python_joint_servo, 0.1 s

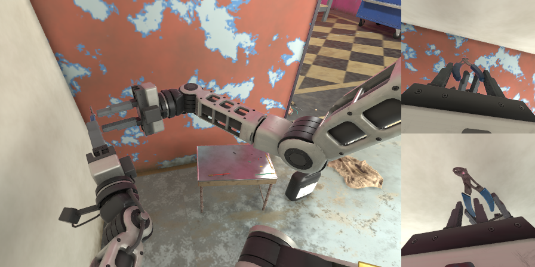R joints 23 10 6 69 97 -67 13, 576 -149 555, 53 85 2, -14 12 -98, 26. L joints 39 3 -77 60 -93 -40 45, 566 -113 531, 84 -50 20, -17 10 98, 68. Torso joints 68. Camera 202 77 838, 39 -66 -65, -87 -50 -1
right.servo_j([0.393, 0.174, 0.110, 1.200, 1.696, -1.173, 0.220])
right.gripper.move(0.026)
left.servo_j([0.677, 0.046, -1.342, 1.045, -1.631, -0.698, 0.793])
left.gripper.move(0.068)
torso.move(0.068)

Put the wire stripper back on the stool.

right.servo_j([0.420, 0.161, 0.096, 1.168, 1.686, -1.159, 0.244])
left.servo_j([0.677, 0.046, -1.342, 1.044, -1.633, -0.699, 0.795])
left.gripper.move(0.058)
